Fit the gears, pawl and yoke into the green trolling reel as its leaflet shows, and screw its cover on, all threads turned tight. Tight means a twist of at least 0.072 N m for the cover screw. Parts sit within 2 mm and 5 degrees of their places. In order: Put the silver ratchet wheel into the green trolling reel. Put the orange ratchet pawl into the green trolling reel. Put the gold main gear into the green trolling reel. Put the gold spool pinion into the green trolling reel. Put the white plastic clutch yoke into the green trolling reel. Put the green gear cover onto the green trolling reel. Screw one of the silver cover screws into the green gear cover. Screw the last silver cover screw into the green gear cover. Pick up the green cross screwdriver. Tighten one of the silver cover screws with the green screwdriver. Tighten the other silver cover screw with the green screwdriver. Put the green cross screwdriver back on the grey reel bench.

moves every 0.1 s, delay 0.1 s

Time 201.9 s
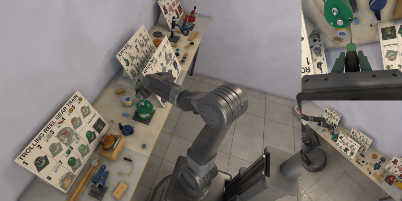C551 R481699426448577537443501418032e546606333

R500501500499515500500
R500501500499509500500
hold
hold
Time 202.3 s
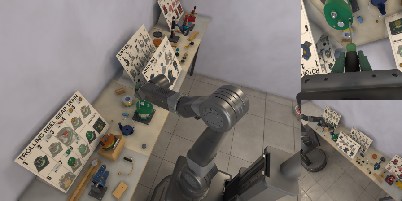C551 R481699427457578545429501430032e547605331

R500500500500495500500
R500499499500491500500
R500496499500493500500
R500492500
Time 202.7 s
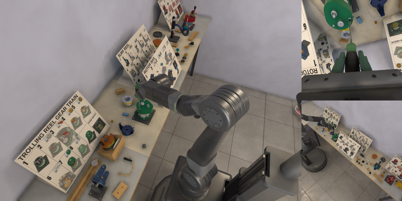C551 R481699426453578542433501425032e547605332

R500485500
R501479502500501500500
R507481516500505501500
R513489531500510501500
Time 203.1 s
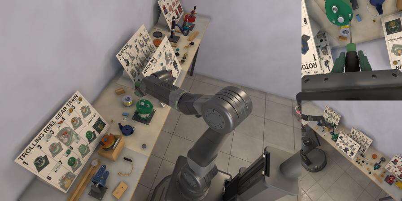C551 R481693427453578541435501424032e548605330

R515500535500511500500
R513508530501510500500
R508512517501506500500
R502512505
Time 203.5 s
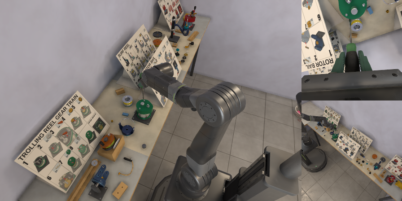C551 R487692441459578548424500434032e545606336

R500509499
R500506498
hold
R500500499
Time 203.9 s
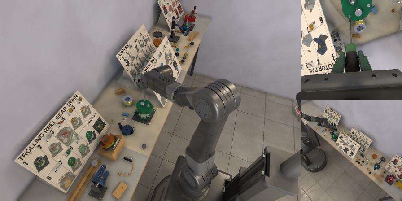C551 R488696442460577549423500436032e543606338

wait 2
R500500499
R500501499500501500500
R500502499
R500502499
